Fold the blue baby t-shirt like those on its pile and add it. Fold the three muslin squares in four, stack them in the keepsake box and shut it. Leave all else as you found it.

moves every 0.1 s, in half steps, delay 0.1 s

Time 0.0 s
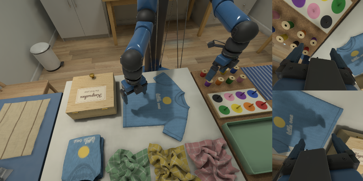C554 R495631336500600500415500447094e511575415 L599624363500600500415500447094e604560443

hold
R512486499 L507490502
R529468495 L516474508
R544452494 L527462512
R554442494 L534456514
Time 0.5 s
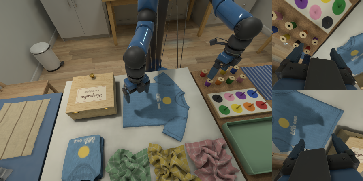C554 R499626336500600500415500447094e512575414 L601621364500600500415500447094e605560444

R559444495 L537458515
R560454497 L537466515
R564466499500502500500 L539474515
R570474502500504500500 L543482517
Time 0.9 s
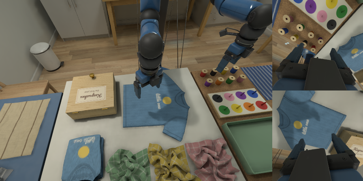C554 R512615335500600500415499447094e515574413 L609612367500600500415500447094e608563447

R576480505502504499500 L549486518
R585482506502506499500 L553488520
R592486508499506498500 L557488522
R596486510499506498500 L563490523
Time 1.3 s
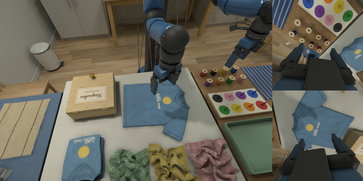C554 R529611336500600500413500451094e520574412 L620609372500600500415500448094e612564450

R598486510500506500500 L565490523
R602488508500506500500 L565492523
R600490509502506499500 L563492523
R599490508 L563492523
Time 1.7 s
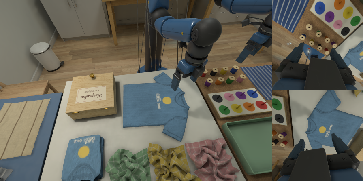C554 R551608338499600500411499455094e527573411 L634607377500600500415500447094e618566453

R596490510499504498500 L561494521
R590492509499506498500 L559494521
R583492510502506499500 L553494520
R576492507502506499500 L549494518
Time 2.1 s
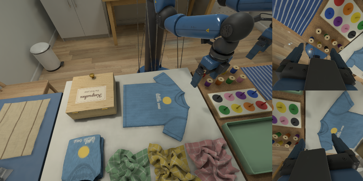C554 R572606340499600500409499459094e535570408 L648606381500600500415500447094e623566455

R566494507499506498500 L542496516
R555494506499506498500 L534496512
R535494503 L522496509
R514498502500502500500
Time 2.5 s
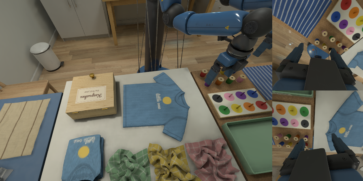C554 R586605341500600500407500463094e542568405 L656605384500600500415500447094e626566456

L501500502
hold
hold
hold
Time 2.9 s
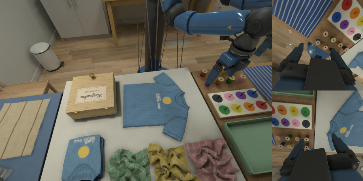C554 R586605341500600500407500463094e543567405 L657605385500600500415500447094e627566456

B500499499
B501492491
B502481476
B503468460
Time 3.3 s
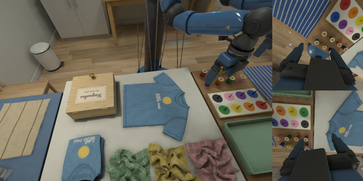C554 R583605340499600499406499465094e541567404 L654605382499600500414499449094e625566455

B504456447
B505448438
B505444433
B504444432
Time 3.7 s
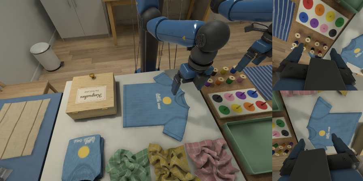C554 R541605325499600500402499481094e514567397 L618605354500600500407500464094e605566434

B503446434
L503496508 B503453441
B503461450
B502471463
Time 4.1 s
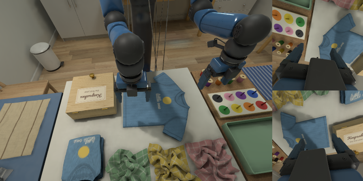C554 R490605318500600500400500501094e477567393 L571605332500600500401500483094e574566411

B502483479
hold
R511496501
hold
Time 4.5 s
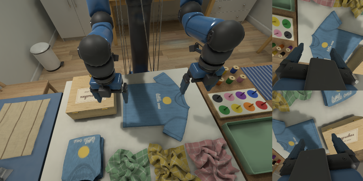C554 R475605317500600500400500506094e463567394 L557605327501600500401501488094e561566404

hold
hold
hold
hold
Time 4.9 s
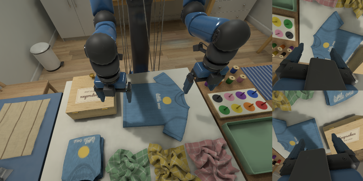C554 R477605318499600500400499506094e464567394 L559605327500600500401500488094e562566405

hold
hold
hold
R503506500500484500497 L500506500500516500497
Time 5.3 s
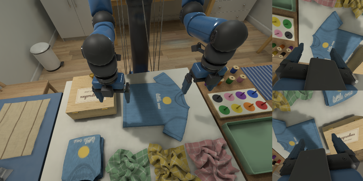C554 R477605317500600500400500506094e464567394 L558605327500600500401500488094e561566404

R501514502500468500493 L497514500500530500493
R502518503500464500500 L496518498500534500500
R505518504500464500489 L498518497500536500489
R507518502500464500500 L499518498500536500500
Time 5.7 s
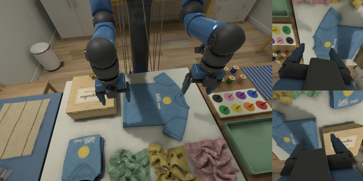C554 R477608318500600500401500484083e464567394 L558608327500600500400500509083e561566405

R508518504500464500497 L500520500500536500497
R508520504500464500500 L499522498500536500500
R508522504500464500497 L499524498500534500497
R507522502500464500500 L498524497498534501500
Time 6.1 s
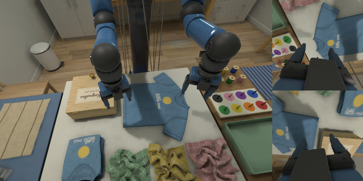C554 R479612318500600500410500457077e464568396 L558613326500600501407500536077e561567405

R507522502500464500496 L499524498500536500496
R508522504500462500500 L500524497500536500500
R508524504500462500496 L498526497500534500496
R508526504500464500500 L498526497500534500500
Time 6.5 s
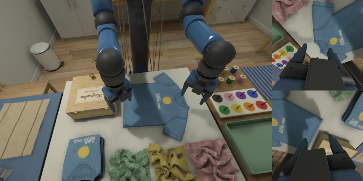C554 R481618319500600500426500433069e465568397 L558619326500600500420500560069e561567405

R508526504500464500497 L499526498500536500497
R508526504500464500500 L499526498498536501500
R507526502499464498497 L499528498498534501497
R505526504499464498500 L499528498500534500500
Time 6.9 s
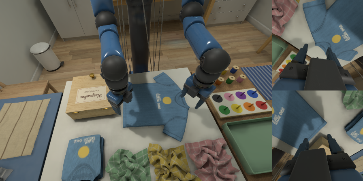C554 R483623320500600500447500415063e465569397 L557625325499600500439499579063e561566405

R505526504500464500496 L499528498499536498496
R507526502500464500500 L499528498499536498500
R506526501500464500496 L500528500500534500496
R504528502500464500500 L499526498500534500500
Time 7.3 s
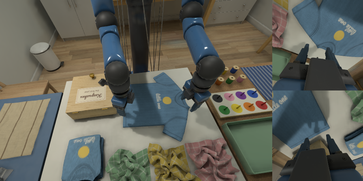C554 R484630320500600500472500404055e465569398 L557631325500600500463500593055e561566404

R503528500500464500497 L499528498500536500497
R501528502500464500500 L500528500500536500500
R501528502500466500500 L500526500500532500500
R501530502500480500500 L500528500498520501500
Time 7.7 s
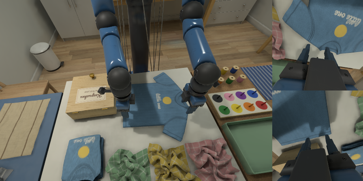C554 R484636320500600500500500400052e466569398 L557638325500600501489499599052e561565403

R500532500 L500530500
R500536500 L500532500500500500500
R500536500 L500530500
R500530500 L500526500
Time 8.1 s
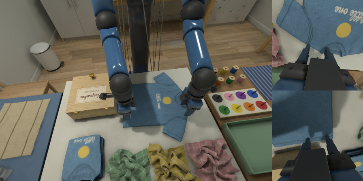C554 R484644321500600501505501400052e466568396 L557644324500600500495500600052e561564402

R500522500 L500520500
R500512500 L500510500
R500504503
hold
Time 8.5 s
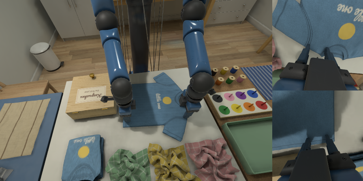C554 R484648320500600500505500400052e466567395 L557648324500600500494500600052e561563400

L500500503
hold
L500500500
hold
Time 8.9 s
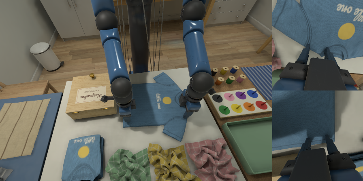C554 R484648321500600500505500400052e466568395 L557648325500600500494500600052e561563400

R499498498
hold
hold
hold
R498504501 L500502500
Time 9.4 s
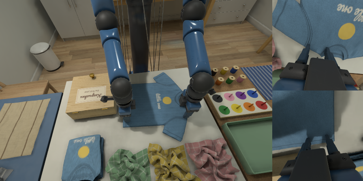C554 R484648320500600500505500400052e466567395 L557648325500600500494500600052e561563400

R498508501 L500506500
R497510500 L500508500
R497510500500498500500 L498510501
R497510500 L498510501
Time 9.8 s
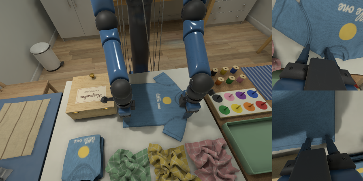C554 R484650320500600500505500400052e466567395 L557650324500600500494500600052e561563399

R497508500 L500508500
L500504500
hold
R497506500
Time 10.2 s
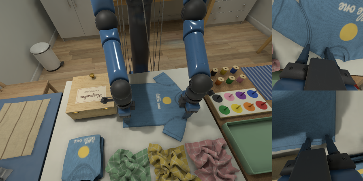C554 R484650320500600500506500400052e466567394 L557650324500600500494500600052e561562398

hold
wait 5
R498506501500500500494 L500504500500500500494
hold
hold
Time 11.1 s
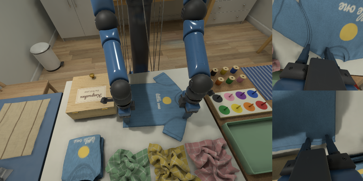C554 R484650320500600500506500400052e466567394 L557650324500600500494500600052e561562398

L500504500500500500497
R498506501500500500497
hold
hold
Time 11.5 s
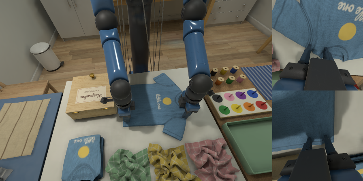C554 R484650320500600500506500400043e466567394 L557650324500600500494500600043e561562398

R498506501501500502496 L500504500500500500496
hold
R498506501500500500497
hold
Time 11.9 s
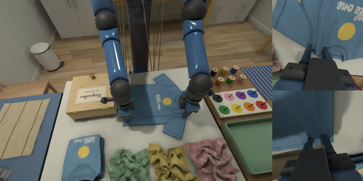C554 R483650320500600500506500400040e466567394 L557650324500600500494500600039e561562398

hold
hold
hold
hold
R498506501500500500503
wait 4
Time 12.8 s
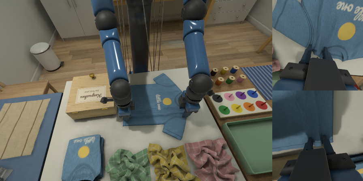C554 R483650320500600499506499400037e466567395 L557650324500600500494500600039e561562398

R498506501501500502497
hold
hold
hold
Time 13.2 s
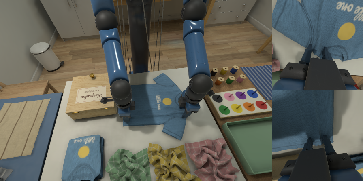C554 R483650320500600500506500400037e466567394 L557650324500600500494500600039e561562398

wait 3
R498506501502500499503
hold
R498506501500500500500
hold
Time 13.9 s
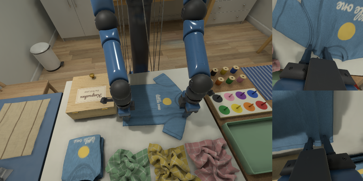C554 R483650320500600500506500400037e466567394 L557650324500600500494500600039e561562398

hold
R498506501500500500497
hold
hold
R498506501501500502509
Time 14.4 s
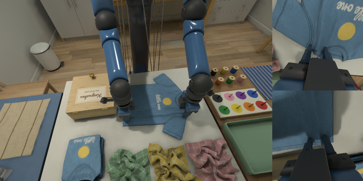C554 R483650320500600499506499400040e466567394 L557650324500600500494500600039e561562398

hold
hold
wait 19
R498506501500500500494 L500504500500500500493
hold
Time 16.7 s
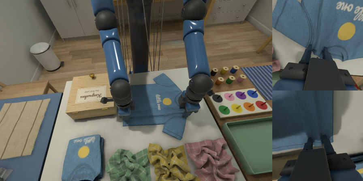C554 R483650320500600500506500400039e466567394 L557650324500600500494500600039e561562398

hold
hold
hold
hold
